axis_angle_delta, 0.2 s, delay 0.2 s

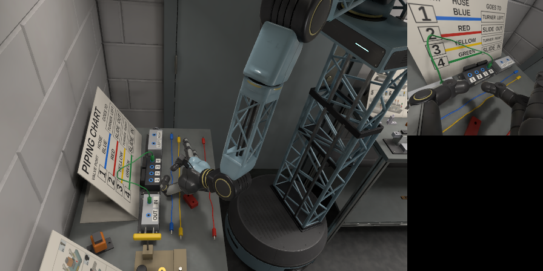R 742 85 137, 42 -73 -54, -77 -60 20, 22, tips 0 -23 158, 30 125 157, 0 22 160, -30 124 157. Camera 957 722 955, -34 -65 -68, -92 38 9

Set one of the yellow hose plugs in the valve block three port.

position: -4.3 -10.2 -1.6; rotation: 0.48 0.87 -0.07 9.1; gripper: 2.4; thumb: 0.0 -0.1 0.0; index: 0.0 0.0 0.0; middle: 0.0 0.1 0.0; ring: 0.0 0.0 0.0
